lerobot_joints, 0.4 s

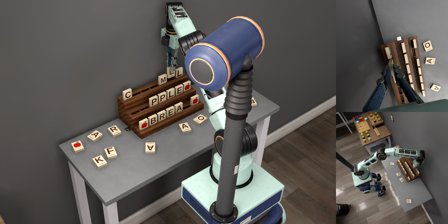R joints 9 53 -25 50 22 78 60, 660 -213 191, 5 1 -100, -100 -2 -5, 11. Torso joints 383. Base. Camera -667 789 1245, 63 -47 -62, -59 -80 0
{"j1.pos": 8.6, "j2.pos": 53.4, "j3.pos": -25.5, "j4.pos": 49.8, "j5.pos": 22.2, "j6.pos": 78.1, "j7.pos": 60.3, "grip.pos": 8, "t1.pos": 383.1, "forward.pos": 0.0, "left.pos": 0.0, "turn_left.pos": 0.0}

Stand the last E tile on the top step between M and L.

{"j1.pos": 8.2, "j2.pos": 52.2, "j3.pos": -25.4, "j4.pos": 53.3, "j5.pos": 22.7, "j6.pos": 75.0, "j7.pos": 60.1, "grip.pos": 0, "t1.pos": 383.1, "forward.pos": 0.0, "left.pos": -0.2, "turn_left.pos": 0.0}
